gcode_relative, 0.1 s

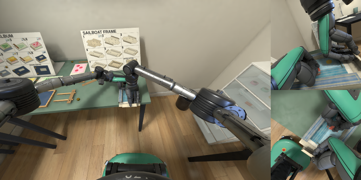R 427 35 26, -72 -7 -69, 68 8 -72, 0, tips 15 39 123, 21 51 125, 4 51 124, -12 50 121, -28 51 109. L 544 49 12, -24 -43 -87, -30 88 -36, 0, tips 21 -44 80, 17 -50 125, 6 -44 74, -10 -40 66, -22 -39 60. Base. Head 1 41. Camera 154 1 491, 63 1 -77, 1 -100 0

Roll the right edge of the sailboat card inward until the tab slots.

T1 G91 G1 X1.5 Y0.4 Z2.7
